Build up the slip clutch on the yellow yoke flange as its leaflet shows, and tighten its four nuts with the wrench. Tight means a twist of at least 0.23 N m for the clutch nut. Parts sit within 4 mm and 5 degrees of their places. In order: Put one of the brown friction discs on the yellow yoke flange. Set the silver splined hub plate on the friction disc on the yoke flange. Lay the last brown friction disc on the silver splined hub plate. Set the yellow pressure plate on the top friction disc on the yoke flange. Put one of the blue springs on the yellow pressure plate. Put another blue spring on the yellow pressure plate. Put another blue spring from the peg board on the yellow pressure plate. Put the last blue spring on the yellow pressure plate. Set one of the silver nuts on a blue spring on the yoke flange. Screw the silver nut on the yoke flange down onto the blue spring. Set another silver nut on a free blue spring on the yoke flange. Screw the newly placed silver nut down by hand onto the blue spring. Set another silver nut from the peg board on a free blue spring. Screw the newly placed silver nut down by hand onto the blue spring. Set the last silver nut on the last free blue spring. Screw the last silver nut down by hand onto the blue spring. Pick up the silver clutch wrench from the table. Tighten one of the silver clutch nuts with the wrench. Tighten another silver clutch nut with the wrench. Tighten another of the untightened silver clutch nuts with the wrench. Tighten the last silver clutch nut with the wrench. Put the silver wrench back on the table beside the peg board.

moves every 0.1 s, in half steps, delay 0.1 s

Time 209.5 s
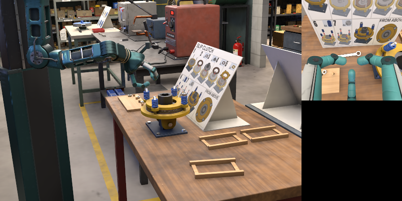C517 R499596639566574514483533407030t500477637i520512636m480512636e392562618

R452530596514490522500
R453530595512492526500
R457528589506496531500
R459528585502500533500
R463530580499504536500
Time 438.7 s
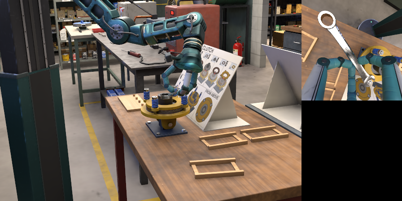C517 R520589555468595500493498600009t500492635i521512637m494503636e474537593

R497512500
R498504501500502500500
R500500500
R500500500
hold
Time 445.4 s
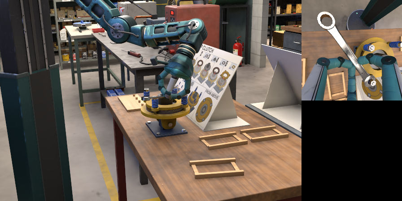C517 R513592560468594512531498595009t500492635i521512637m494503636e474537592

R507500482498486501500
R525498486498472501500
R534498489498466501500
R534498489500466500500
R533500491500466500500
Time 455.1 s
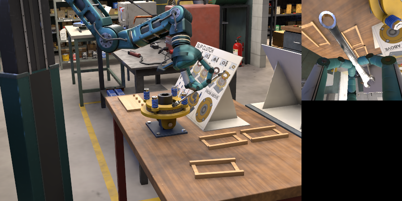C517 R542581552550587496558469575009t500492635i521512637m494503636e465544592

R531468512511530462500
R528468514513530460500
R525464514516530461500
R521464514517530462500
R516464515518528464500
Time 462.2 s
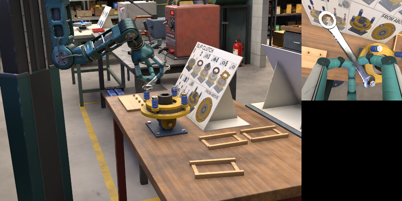C517 R501591623539592504500504400009t500492635i521512637m494503636e418562612

R497502490
R499502488500502500500
R509502488500516500500
R522500489500530500500
R524500489498538501500
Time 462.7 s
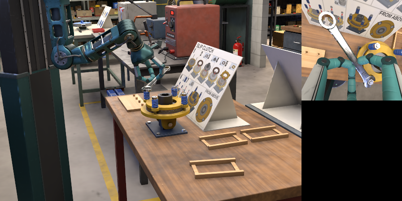C517 R502591620539592503495505400009t500492635i521512637m494503636e418562612

R525498486499538498500
R524498485499538498500
R522498483500538500500
R521498482500536497500
R520498480500536497500
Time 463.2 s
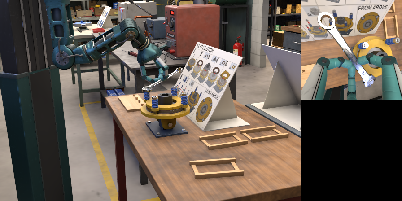C517 R508591616536592489461504408009t500492635i521512637m494503636e419562612

R519500478500538500500
R518500477500538500500
R515500476499538498500
R514498475499536498500
R511498474500536500500
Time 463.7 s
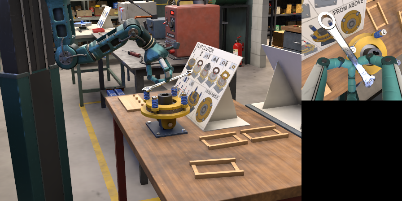C517 R513591610531592476431505428009t500492635i521512637m494503636e421562612

R510500473500538500500
R507500470500538500500
R506500468500538500500
R505500466499538498500
R502500469499538498500
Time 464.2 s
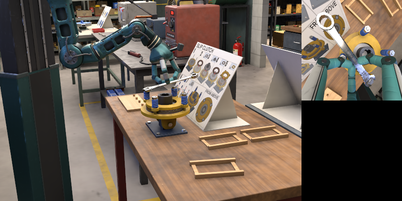C517 R515591603521592468410504456009t500492635i521512637m494503636e425562612

R499498468500536500500
R497500470500534500500
R498500477498522501500
hold
hold
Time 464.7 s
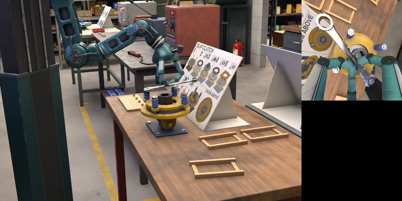C517 R515591597510592463401505485009t500492635i521512637m494503636e429561613

hold
R496500491
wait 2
R497500500500490500500
R498500507500482500500
R499500506500484500500
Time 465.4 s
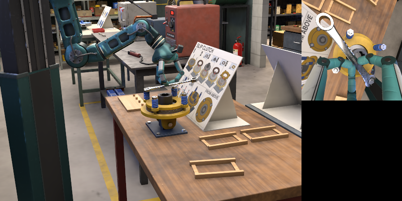C517 R515591597511592463402505483009t500492635i521512637m494503636e429561613

hold
R507498502
R512496503
R512496503
hold
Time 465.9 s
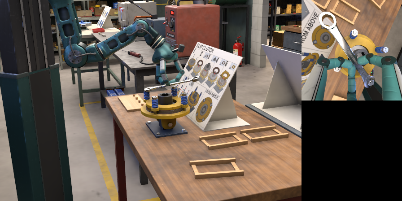C517 R516591598514592463403505476009t500492635i521512637m494503636e429561613

hold
hold
hold
R500498500
hold
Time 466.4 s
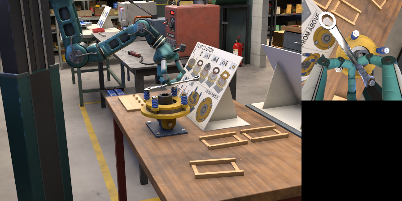C517 R517591598514592464403505476009t500492635i521512638m494503636e430561613

R506498501
R513498500501500502500
R530496503501498502500
R542490503500490503500
R546478505500474503500
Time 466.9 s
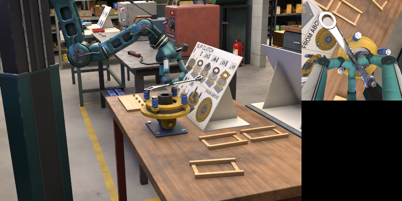C517 R520590599513592464403504475009t500492635i521512638m494503636e433560613

R540470507498458501500
R530470510499452498500
R521476512499450496500
R516482511498448494500
R512488513495448494500
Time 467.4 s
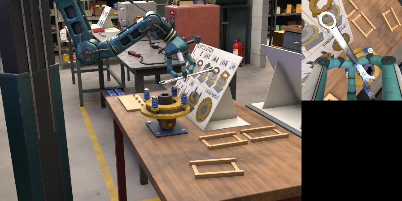C517 R530584601526592470419504442009t500492635i521512638m494503636e441559611

R510492517492450493500
R508496517491450492500
R505498516488450491500
R502500516487450490500
R500502517486452491500
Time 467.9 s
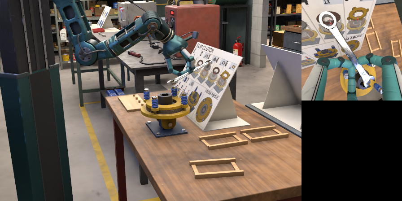C517 R534582606544587480455502411009t500492635i521512637m494503636e440559609

R499504518483452490500
R497506520482452489500
R497510520480454490500
R497510520477454490500
R496510521477454490500
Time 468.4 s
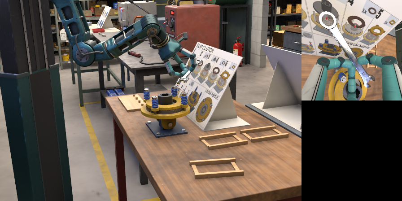C517 R534584611559580490498488401009t500492635i521512637m494503636e438559609

R494512522474456489500
R493512520473456490500
R491514522471456492500
R491514522470458490500
R492516523470458490500
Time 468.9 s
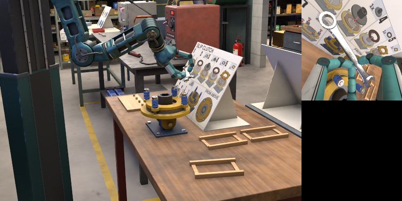C517 R532587617569572498536463414009t500492635i521512637m494503636e437560610

R491516522468460491500
R490516523467460492500
R490516523465460493500
R490518523465460493500
R488518521464460495500
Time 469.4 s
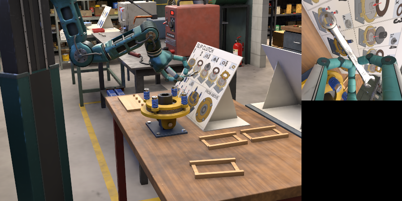C517 R530591623574567505560438449009t500492635i521512637m494503636e435560612

R487520522465462496500
R488520524464462499500
R488520524464462499500
R490518523464460499500
R487520522463460500500
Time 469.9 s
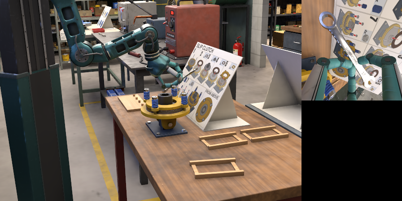C517 R527597630573567510568427497009t500492635i521512637m494503636e433560615

R487520522464462502500
R487520522465462503500
R487520522464460505500
R488520521465460506500
R488520521466460508500
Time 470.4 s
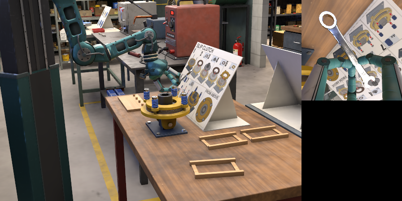C517 R524603636567573513561436546009t500492635i521512638m494503636e434560617

R488520521467460509500
R488520521468460511500
R487520520470458513500
R487520520471458512500
R489520518472458513500
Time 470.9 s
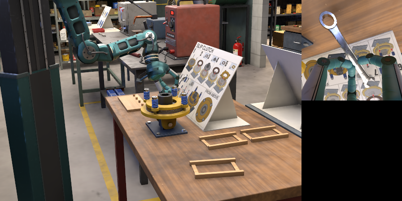C517 R520609642554583512541461583009t500492635i521512638m494503636e436559621

R489520518474458515500
R490520520475456516500
R492520519476456518500
R490520517478458521500
R492520516481456522500
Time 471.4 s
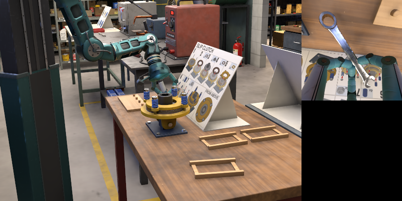C517 R517615647536593509506488599009t500492635i521512638m494503636e440558626

R491520514481456522500
R491518514484456522500
R492518516485454524500
R494520515488454524500
R494520512491456524500
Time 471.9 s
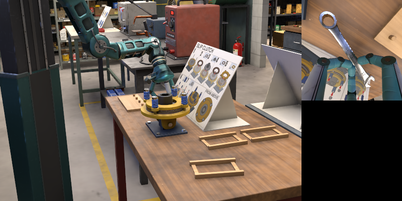C517 R514621651512599503465501594009t500492635i521512638m494503636e445555630

R493520510492456526500
R497518510494456525500
R498516507497458522500
R498510504501470514500
R498506501500482507500
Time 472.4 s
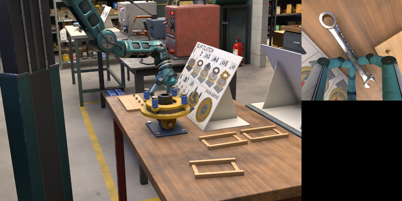C517 R512627653489599496430495572009t500492635i521512638m494503636e452551634

R499504498500490503500
hold
hold
hold
hold
R500502500
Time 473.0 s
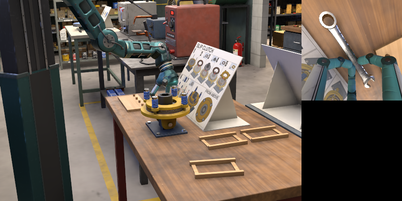C517 R512628654486599495424492565009t500492635i521512638m494503636e453551634

R500508500501498502500
R500512500
R501514502500498500500
R501512502
hold
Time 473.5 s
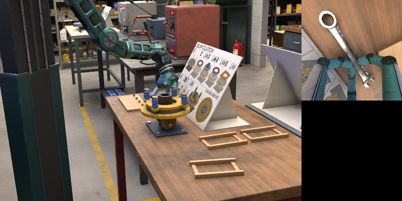C517 R512631654485599495423491564009t500492635i521512637m494503636e454550635

R498504501
hold
hold
hold
R500500500
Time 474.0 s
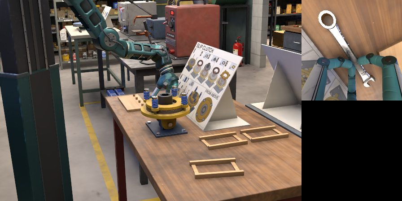C517 R512631654485599495423491564010t500492635i522513637m494503636e454550635

hold
R500500500
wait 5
Rt500502498m505497496
Rt500496499i496497497m498501498
Rt500485501i500500499m488507500
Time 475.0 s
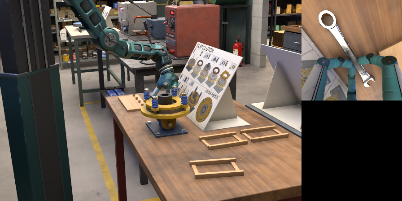C517 R512631654485599495423491564010t500492635i522512637m494503636e454550635

Rt500481503i503502500m481511501
Rt500483503m482510501
hold
Rt500494501m496502500
hold
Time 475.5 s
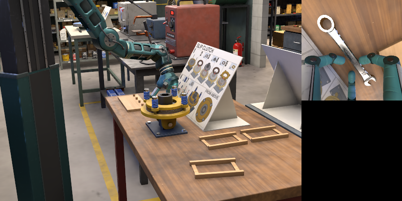C517 R512631654485599495423492564040t500473637i524514636m475515636e454550635

Rt500497500m501499500
hold
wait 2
R500496500t500495501i503502500m497502501
R500490500t500491507i508505507m492505508
R500472500t500487514i509505512m489506513
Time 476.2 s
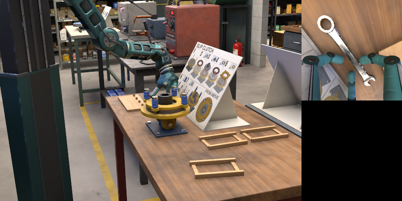C517 R512630654485599495423492564045t500468637i526515637m474515637e454550635

R500454500502504496500t500487514i514508514m486508514
R501454502509516478500t500486509i514508509m485508509
R502466503516530461500t500485503i517510505m484509504
R507472502521536454500t500483500i517510501m484509501
R511474504525538454500t500481500i517510500m483510500
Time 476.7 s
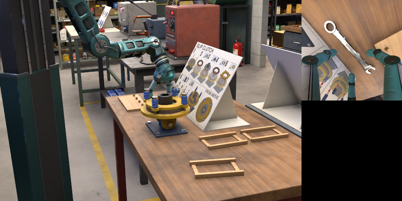C517 R513620655505600504433500574093t500445653i547527653m452528653e445555630

R515476506529538456500t500482500i516510500m484509500
R519478508532538459500t500480500i516509500m484509500
R520476510534538465500t500488501i513507500m488507500
R520474510536538468500t500493500
R522472509541538472500t500496500
